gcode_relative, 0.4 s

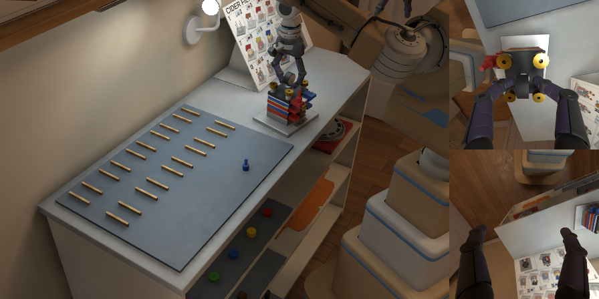R 387 -134 267, 0 0 -100, 0 100 0, 126, tips 0 -74 146, 0 74 147. L 429 212 135, -4 -3 -100, 97 25 -4, 30, tips 0 23 146, 0 -23 147. Base. Camera -539 1041 871, 67 -42 -62, -53 -85 0

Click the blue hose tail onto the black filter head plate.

T2 G91 G1 X-1.1 Y3.3 Z27.0 A0.0 B0.0 C0.2 S21.7
T2 M100 (thumb) 0.0 -3.9 -0.1
T2 M100 (index) 0.0 4.8 0.0
